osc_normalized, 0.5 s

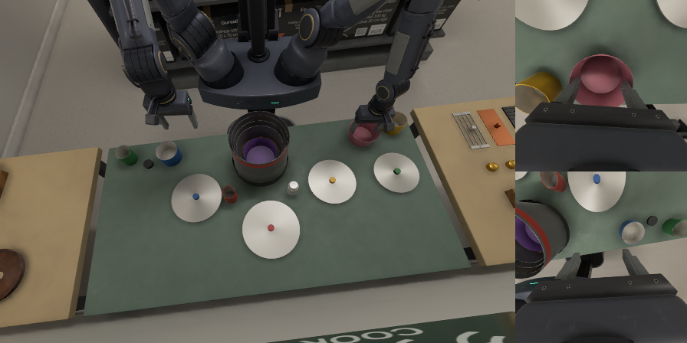R 352 -238 237, 0 0 -100, 1 -100 0, 79. L 272 393 50, 0 0 -100, 0 -100 0, 77. Base. Camera 773 17 831, -40 -3 -92, 1 100 -4

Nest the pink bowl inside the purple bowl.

[0.000, 0.001, 0.000, 0.000, 0.000, 0.000, -0.44, 0.077, -0.246, 0.258, 0.000, 0.000, 0.000, -0.45, 0.000, 0.000, 0.000]
